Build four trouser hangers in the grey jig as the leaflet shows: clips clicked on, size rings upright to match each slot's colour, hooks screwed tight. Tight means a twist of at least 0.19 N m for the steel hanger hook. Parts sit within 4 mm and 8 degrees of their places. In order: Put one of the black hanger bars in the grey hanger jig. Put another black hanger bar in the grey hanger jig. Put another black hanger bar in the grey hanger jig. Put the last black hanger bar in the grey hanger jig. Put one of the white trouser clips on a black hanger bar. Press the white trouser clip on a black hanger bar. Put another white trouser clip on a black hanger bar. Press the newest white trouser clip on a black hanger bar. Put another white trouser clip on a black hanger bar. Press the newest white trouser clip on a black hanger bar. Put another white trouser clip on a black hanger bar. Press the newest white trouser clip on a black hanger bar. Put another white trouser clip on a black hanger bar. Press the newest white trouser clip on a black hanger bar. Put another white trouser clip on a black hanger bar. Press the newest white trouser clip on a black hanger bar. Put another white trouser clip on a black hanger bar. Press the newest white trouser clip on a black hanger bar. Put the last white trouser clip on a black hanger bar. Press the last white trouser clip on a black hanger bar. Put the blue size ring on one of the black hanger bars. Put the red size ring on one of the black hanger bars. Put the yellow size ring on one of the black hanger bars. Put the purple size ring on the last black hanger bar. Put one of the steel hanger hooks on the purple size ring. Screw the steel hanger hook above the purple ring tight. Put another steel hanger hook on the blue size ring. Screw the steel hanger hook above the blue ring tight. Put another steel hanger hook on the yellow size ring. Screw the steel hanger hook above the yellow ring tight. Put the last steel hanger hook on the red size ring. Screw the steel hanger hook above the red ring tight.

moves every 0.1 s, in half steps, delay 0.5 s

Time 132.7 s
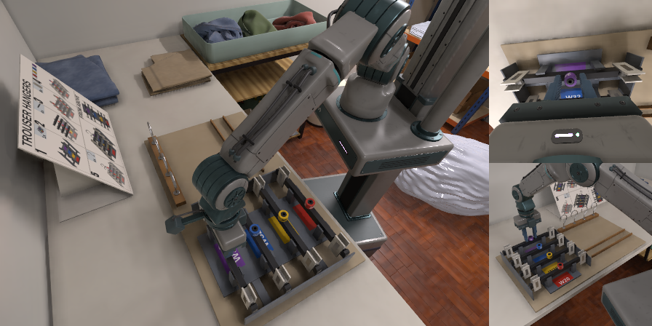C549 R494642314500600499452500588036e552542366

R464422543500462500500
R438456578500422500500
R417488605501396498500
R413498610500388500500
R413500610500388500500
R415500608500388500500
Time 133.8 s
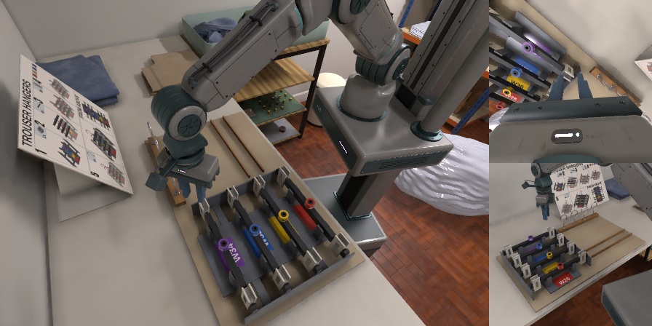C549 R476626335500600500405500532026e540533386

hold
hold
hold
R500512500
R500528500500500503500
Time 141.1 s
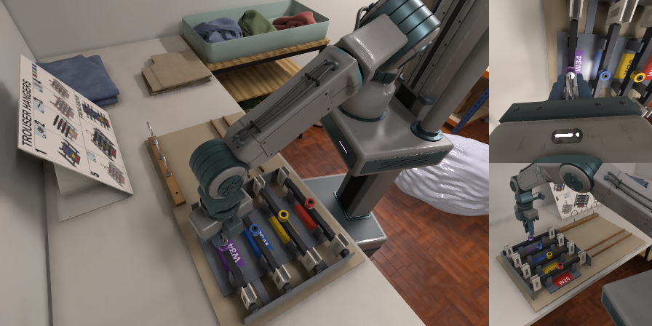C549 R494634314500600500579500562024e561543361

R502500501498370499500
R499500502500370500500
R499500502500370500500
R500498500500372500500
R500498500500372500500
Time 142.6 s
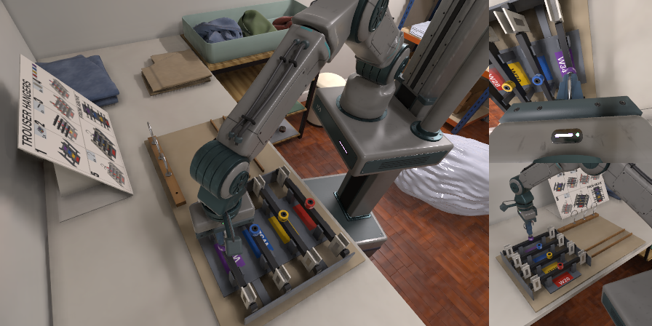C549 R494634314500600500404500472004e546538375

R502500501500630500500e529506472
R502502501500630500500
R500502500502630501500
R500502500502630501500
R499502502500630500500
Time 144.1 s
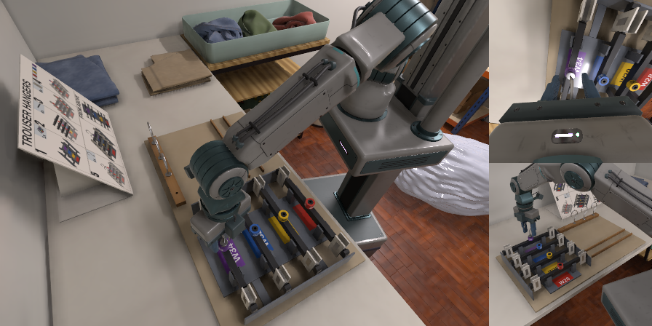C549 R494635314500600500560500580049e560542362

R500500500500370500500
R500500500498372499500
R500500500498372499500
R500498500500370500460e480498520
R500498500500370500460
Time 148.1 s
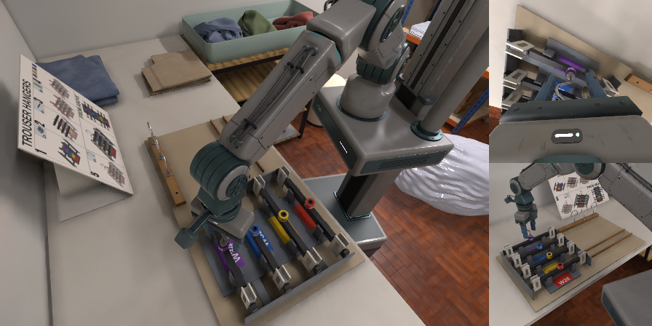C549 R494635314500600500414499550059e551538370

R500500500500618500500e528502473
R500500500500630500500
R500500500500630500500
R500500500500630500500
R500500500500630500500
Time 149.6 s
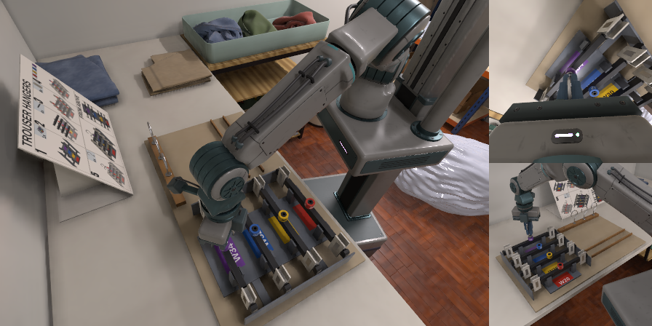C549 R494635314500600500537500593004e557541363

R500500503500370500500
R500500500500370500500e481492518
R500498500500370500500
R500498500500370500500
R500498500500370500500
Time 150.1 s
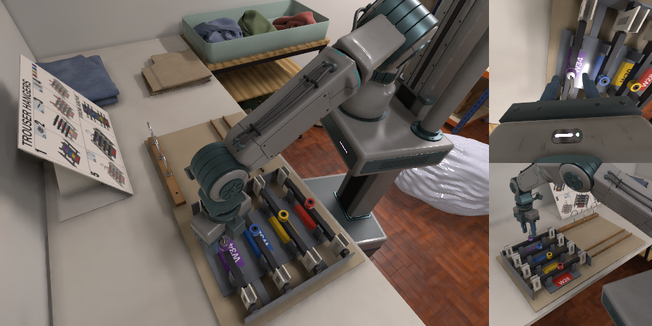C549 R494635314500600500560500580058e560542361

R500500500500370500500
R500500500500370500500
R500500500500370500500
R500500500500372500460
R500500500500372500460
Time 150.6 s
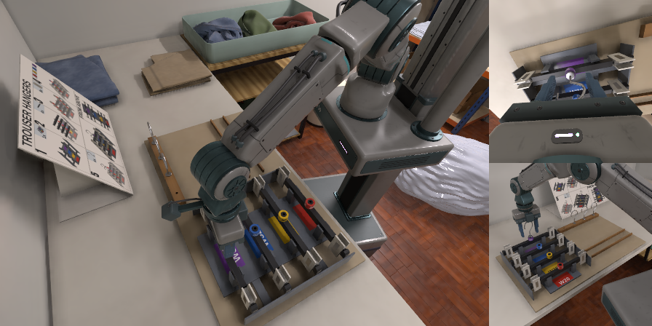C549 R494635314500600500464500593059e555540366

R500498500500388500460
R499500502500470500500
R500500503500562500500e518500483
R500500500500618500500
R500500500500630500500
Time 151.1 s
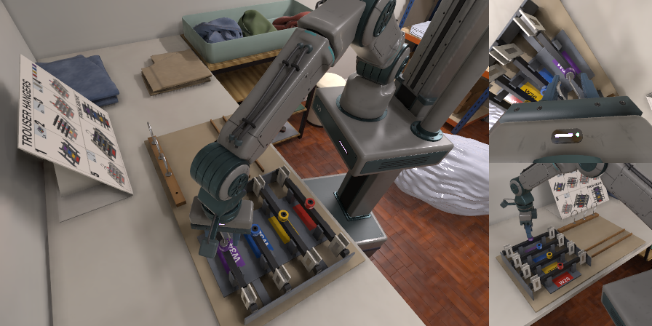C549 R494635314499600500400499507041e548538373

R500500500500630500500
R500500500502630501500
R500500500500630500500
R500502500500630500500
R499502502500630500500
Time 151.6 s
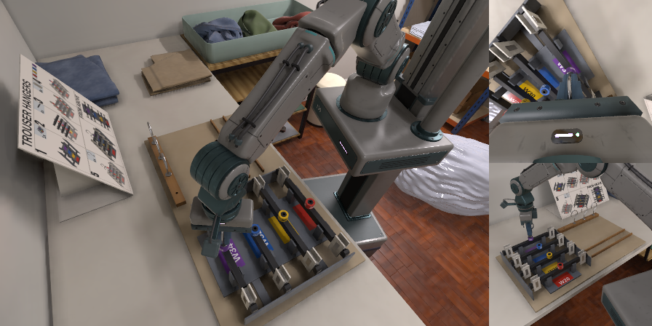C549 R494635314500600500401500515004e548538373

R500502500500630500500
R500502500500630500500
R500502500500630500500e527514471
R500502500500630500500
R500502500500612500540
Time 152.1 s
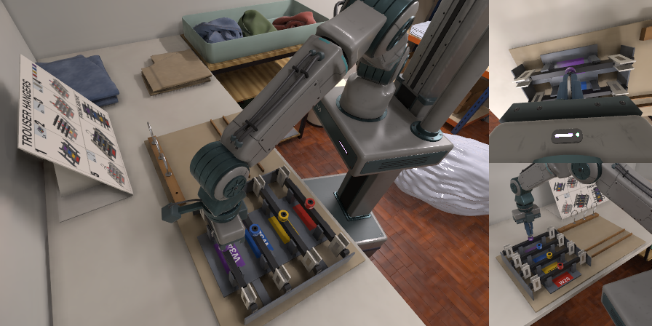C549 R494635314500600500471500596004e554540367

R500502500500530500540
R500502500500438500540
R500498500500382500525
R499498502500370500500
R499498502500370500500
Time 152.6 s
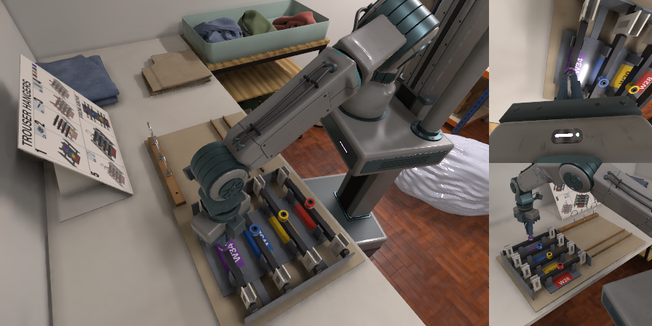C549 R494635314500600500573500568004e560543361

R500500500500370500500
R500498500498370499500e479492521
R500500500498370499500
R500500500500370500500
R500500500500370500500
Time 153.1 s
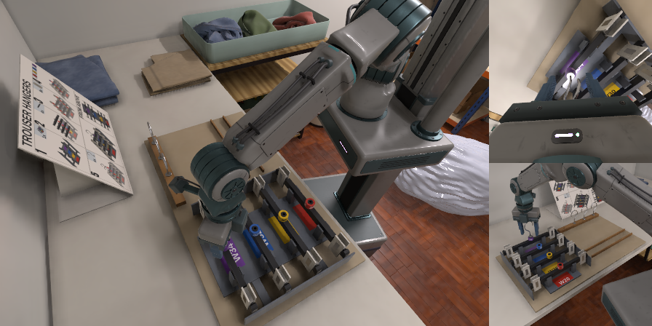C549 R494636314500600500519500598059e558541363

R500498500500372500500
R499500502500372500460
R500500500500370500460
R500500500500378500460
R500498500500420500478
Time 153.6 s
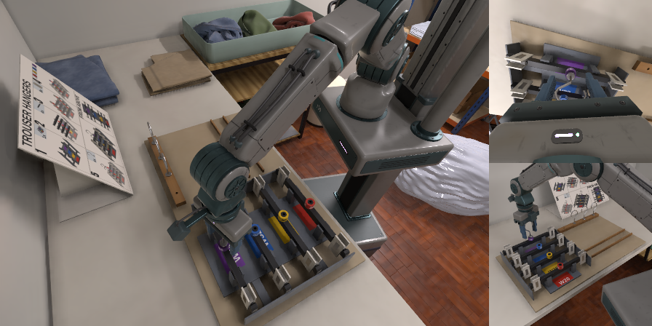C549 R494636314500600500419500559059e552539369

hold
hold
hold
hold
hold
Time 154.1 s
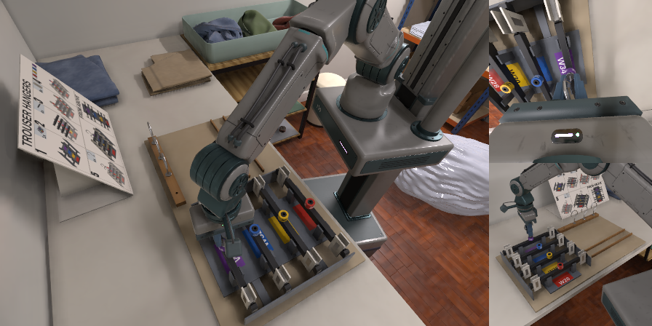C549 R494636314500600500410500457004e545539375

R500500500500550500500
R500500500500600500500
R500500500500626500500e531500473
R500500500500628500500
R500500500500630500500
R500500500502630501500
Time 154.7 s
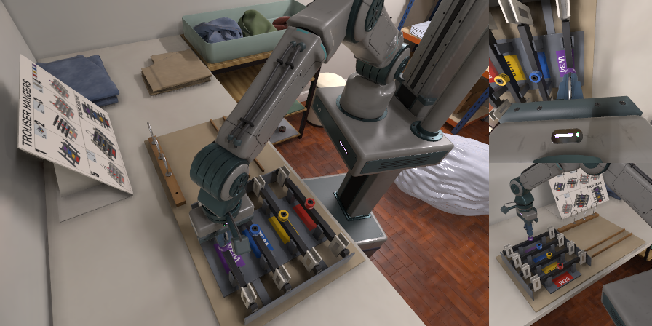C549 R494636314500600500412500453004e544539376

R500500500502630501500
R502500501500630500500
R500500503500630500500
R500500503500630500500
R500500500500630500500
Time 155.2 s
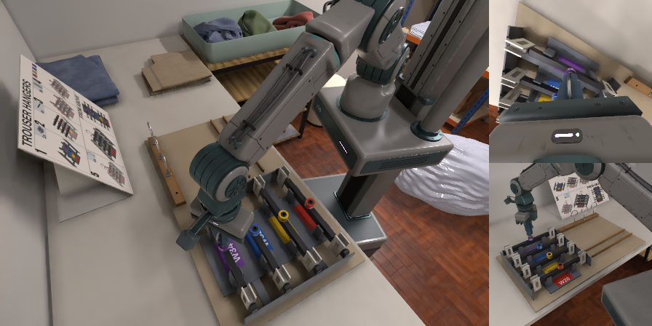C549 R494636314500600500418500557004e550539370

R501500498500628500500e528514473
R500500500500628500500
R500500500502622501500
R500500500500580500500
R500500500500534500500
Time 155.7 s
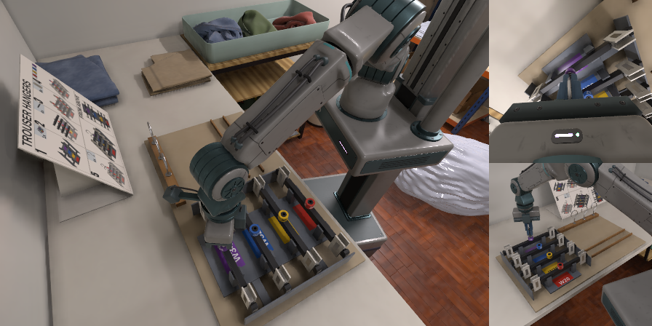C549 R494636314500600500516500599004e556541365

R500500500500508500500
hold
hold
R500500500500502500522
hold
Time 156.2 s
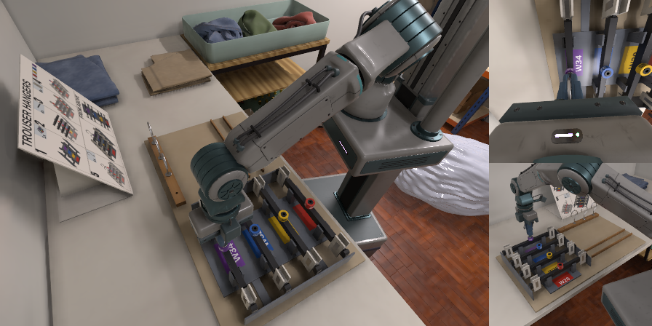C549 R494636314500600500587500550004e562544359

hold
hold
R497498508
R490492520
R477484543500496500500
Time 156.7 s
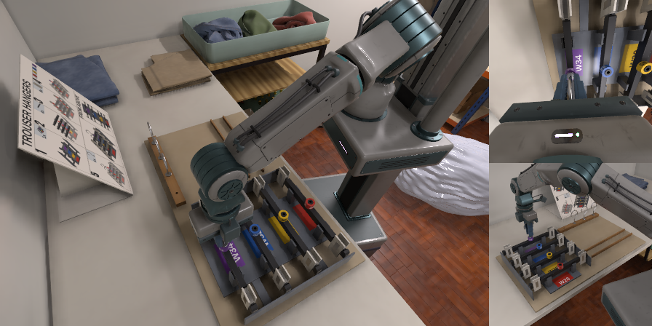C549 R494636314500600500588500548025e562544359

R462474569500490500500
R454474580500466500500
R453482575500430500500
R456492564500402500500
R455498562500390500500
R455498562500388500500e456490544
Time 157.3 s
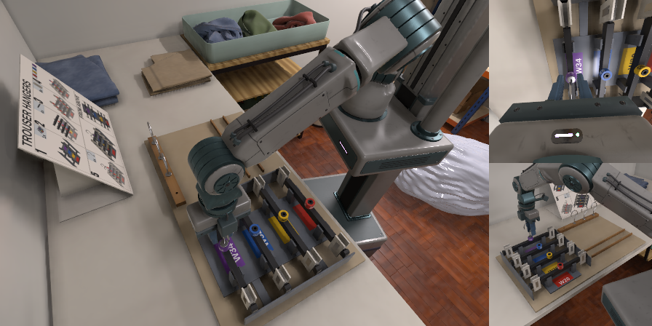C549 R492634318500600500587500549026e561542361

R454500560498390499500
R453500558498390499500
R452500559500390500500
R454498560500390500500
R455498559500390500500
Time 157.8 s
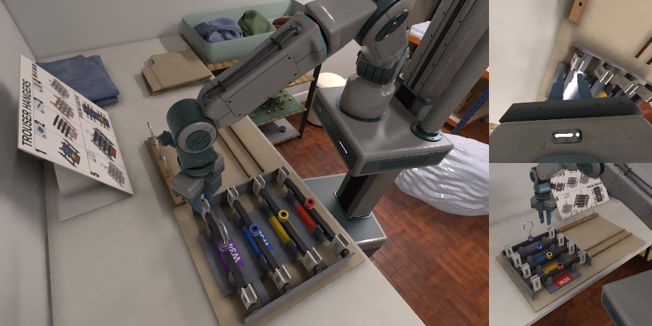C549 R480631335500600500544500590026e551536372

R454500560500390500500
R454500560500388500500
R455500559500390500500
R455500559498390499500
R456502557498394499500e466516547
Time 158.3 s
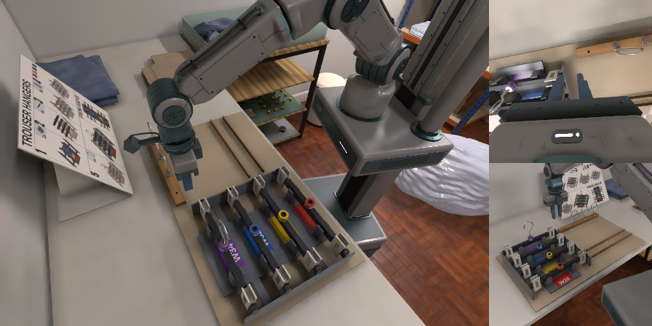C549 R468631350500600500452500588026e540535385

R457502556500400500500
R466504544499418502500
R476504532499446502500
R485504519500472500500
R494502508
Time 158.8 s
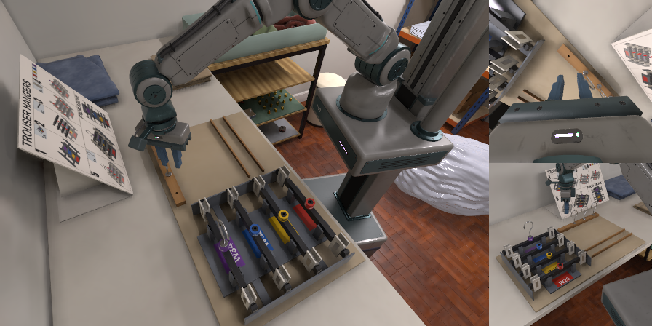C549 R456631365500600500401500511026e529537398

hold
hold
hold
R501512498499500502500
R501528498
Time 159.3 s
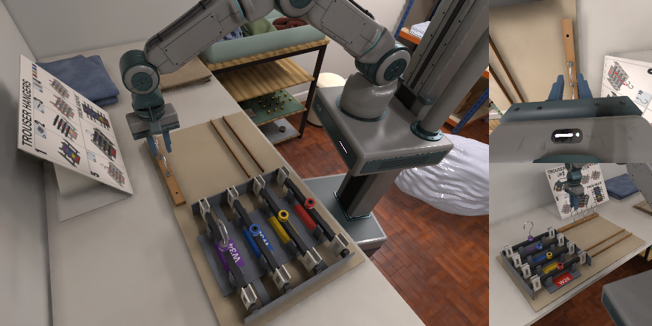C549 R449631374500600500411500454026e524540407

R500552500
R500568500500502500500
R500574500
R500566500
R500548500
R500530500
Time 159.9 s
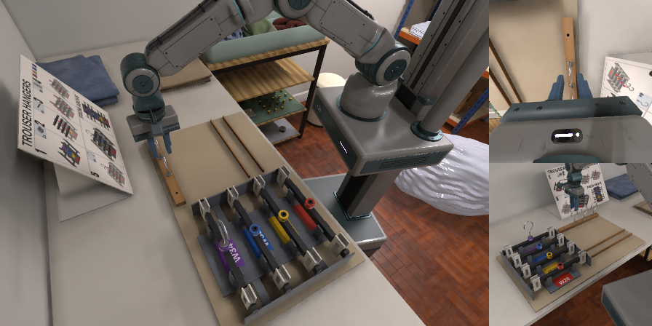C549 R448634375500600500413500451026e523541407

R502514501
hold
hold
R500498500500500500474
hold
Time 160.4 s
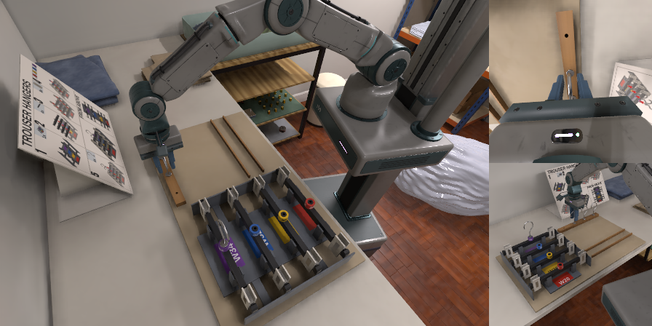C549 R448650375500600500412500452026e519549405

hold
hold
hold
hold
R500484500
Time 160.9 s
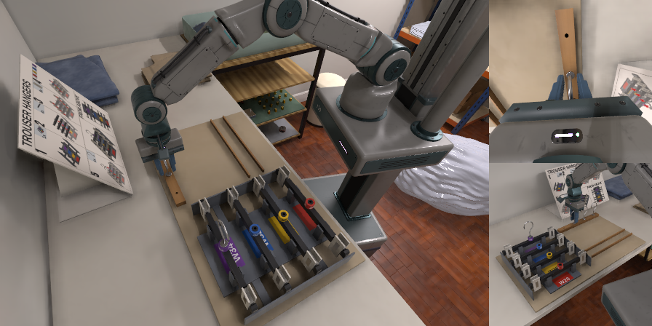C549 R448652375500600500412500452011e519549405

R500464500
R500426500
R505402496
R528396476
R560414451
R590448425
R603480415
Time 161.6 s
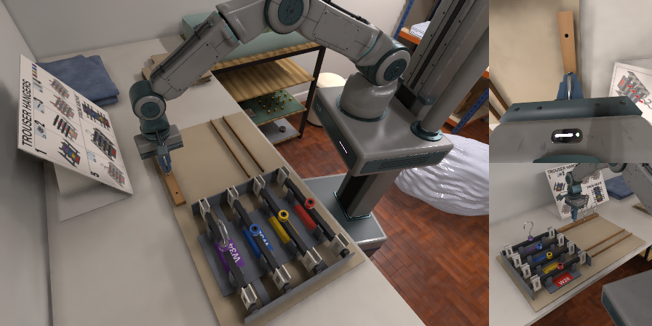C549 R448647375500600500412499452004e520548406

R609498410
R609500407e558464454
R610498406e558470451
R612500407
R611500408
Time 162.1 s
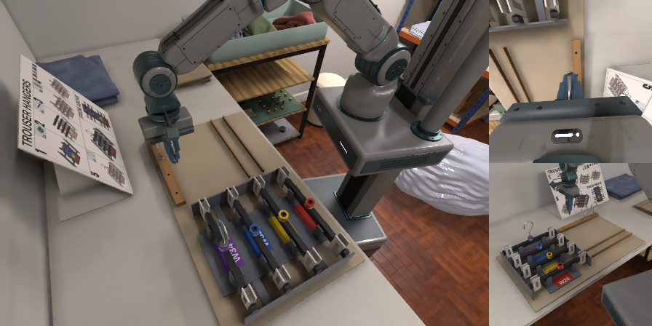C549 R462627364499600500412499452004e530532404

R608500409500498500500
R602502412
R591504424
R560512451
R528522476498500499500
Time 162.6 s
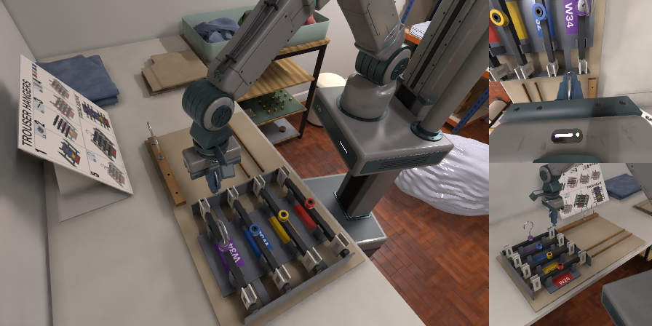C549 R490627341500600500412499452004e545524393

R506520495
hold
hold
hold
hold
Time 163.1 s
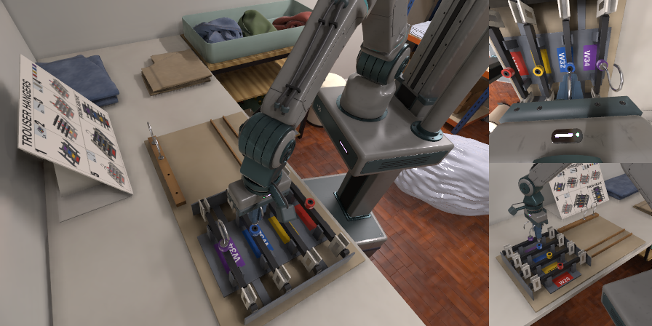C549 R511629324499600500413499451004e555522384

R500502500
R499508502
R499512502
R499512502
R500510500
R500506500
hold
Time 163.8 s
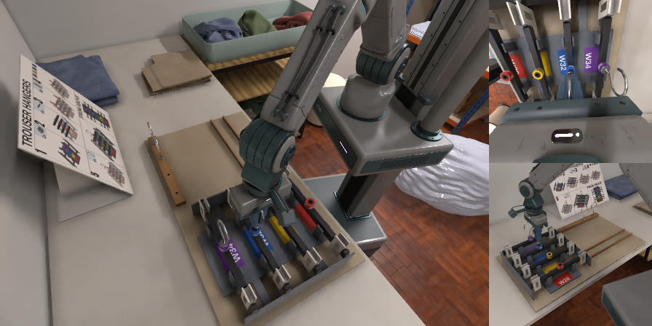C549 R511631323500600499413500452004e554523383

R500500500
hold
hold
hold
hold
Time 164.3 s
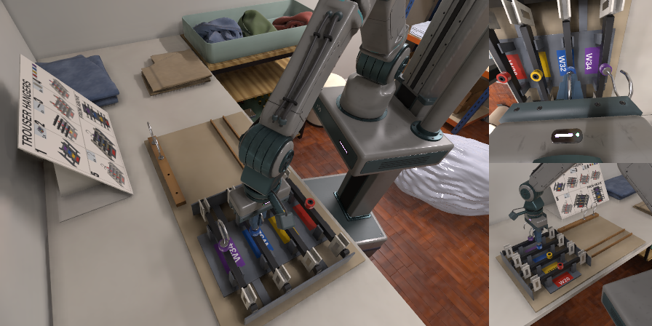C549 R511634324500600500413500452004e554524382

hold
R500500500500550500500
R500500500500600500500
R500500500500628500500
R500500500500630500500
R500500500500630500500
R500500500500628500500
R500500500500628500500
R500500500500630500500e534510468
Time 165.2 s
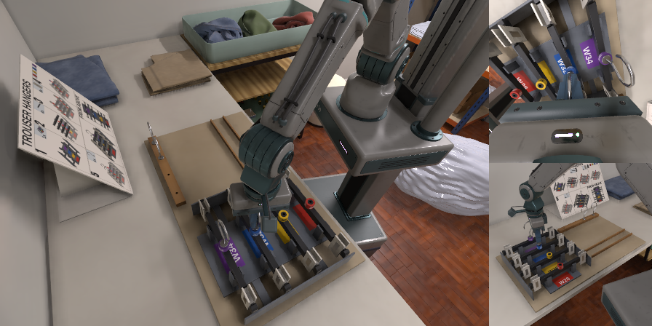C549 R511634324500600500400500493004e556524380

R500500500500630500500
R500502500500630500500
R500502500500630500500
R500502500500630500500
R500502500500628500500
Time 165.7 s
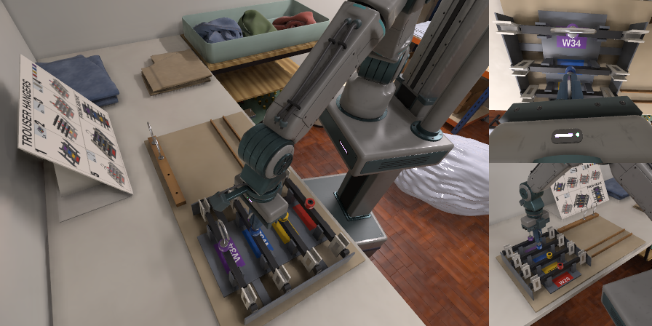C549 R511634324500600500440500580004e563525374

R500502500500614500540e529516472
R500502500500530500540
R500502500500438500540
R498498503498382499519
R499498502498370499500
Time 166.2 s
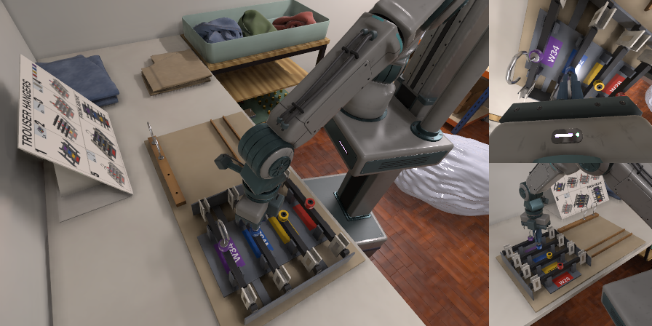C549 R511634323500600500557500582004e572528367

R500498500500370500500
R500500500499370502500e475490523
R500500500499370502500
R502500501500370500500
R500500500500372500500
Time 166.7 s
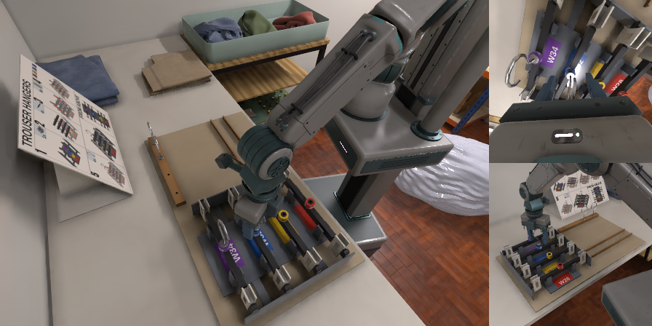C549 R511634324500600500540500591059e572528366

R499500502500372500500
R500498500500370500500
R500498500500370500460
R500500500500370500460
R500500500500388500460
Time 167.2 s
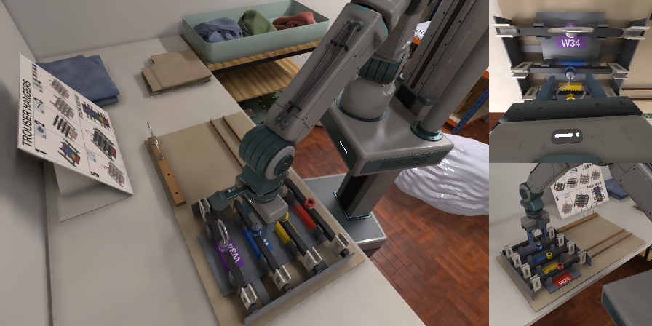C549 R511634324500600500435500576059e564525373

R500500500500470500477
R500500500500564500500e521500483
R500500500500618500500
R500500500500630500500
R499500502500630500500
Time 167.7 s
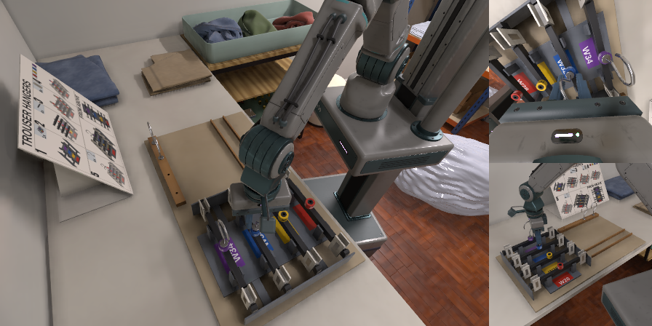C549 R511634324499600500403499474019e556524380

R500500500500630500500
R500500500500630500500
R500500500500630500500e534508468
R500500500500630500500
R500502500500630500500
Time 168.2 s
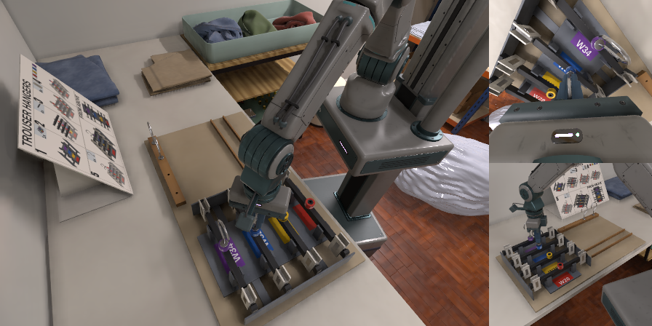C549 R511634324500600500407500536004e559524378

R500502500500630500500
R500502500500630500500
R500502500500630500500
R500502500500612500540
R500502500500530500540e510508490
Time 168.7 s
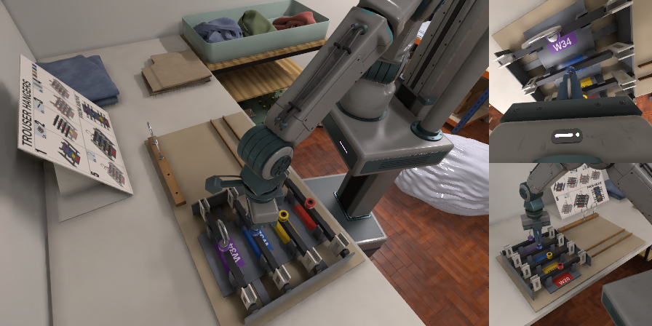C549 R511634324500600500493500600004e567526371

R500502500500438500540
R499498502500382500522
R499498502500370500500
R500498500500370500500
R500500500498370499500
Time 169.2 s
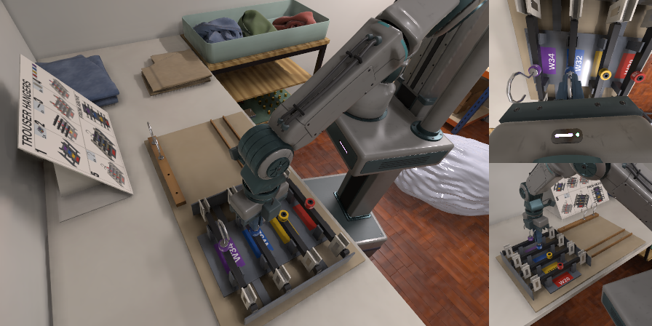C549 R511634323500600500582500557021e574529364

R500500500498370499500
R499500502500370500500e473490525
R500498500500370500500
R500500500500370500500
R499500502500372500500
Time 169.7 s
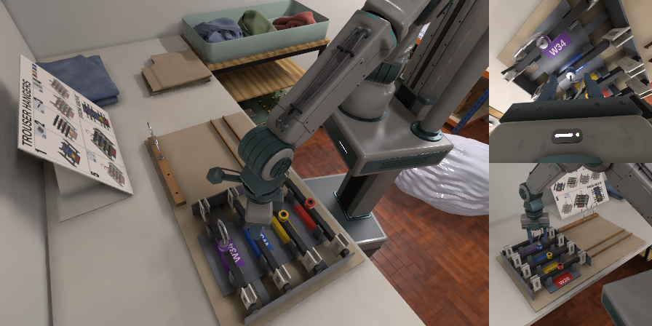C549 R511634323500600500497500600059e569527369

R499500502500372500460
R500498500498372499460
R500498500498386499460
R500500500500470500482
R500500500500562500500e523500483
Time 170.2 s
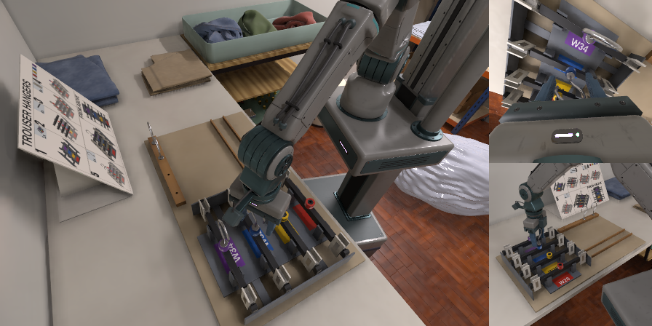C549 R511634324500600500408500540059e561525376

R500500500500618500500
R500500500502630501500
R500500500502632501500
R500500500502630501500
R500502500500630500500
